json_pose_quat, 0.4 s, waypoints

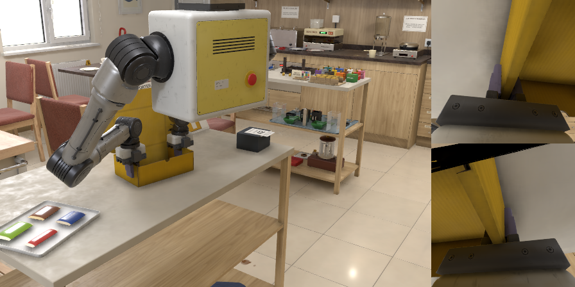R 407 -205 32, 0 0 -100, -3 -100 0, 9. L 377 41 44, 0 -3 -100, -3 -100 3, 10. Base. Camera -936 857 665, 69 -65 -32, -68 -73 0
{"right": {"position": [0.407, -0.205, 0.032], "rotation": [0.000, -1.000, 0.016, 0.001], "gripper": 0.009}, "left": {"position": [0.377, 0.041, 0.044], "rotation": [0.017, 1.000, -0.016, -0.002], "gripper": 0.010}, "base": [0.000, 0.000, 0.000]}

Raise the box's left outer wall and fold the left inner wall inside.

{"right": {"position": [0.407, -0.204, 0.031], "rotation": [0.001, -1.000, 0.016, -0.002], "gripper": 0.000}, "left": {"position": [0.375, 0.041, 0.038], "rotation": [0.000, 1.000, -0.015, -0.003], "gripper": 0.005}}
